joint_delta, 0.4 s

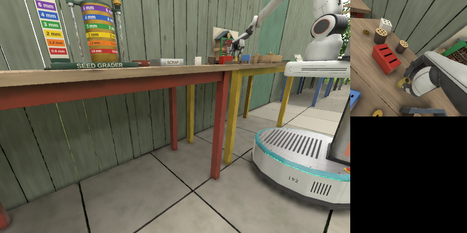R joints 25 18 102 28 39 -72, 661 -177 876, 0 1 -100, 99 17 0, 18, tips 21 45 177, 33 85 178, 9 85 178, -14 57 91, -30 56 82. Torso joints 399. Base. Camera -35 1263 807, 69 -64 -33, -68 -73 -2

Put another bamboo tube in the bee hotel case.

R521469479458581473485t502522493i498490497m499488495r500500494l501502495
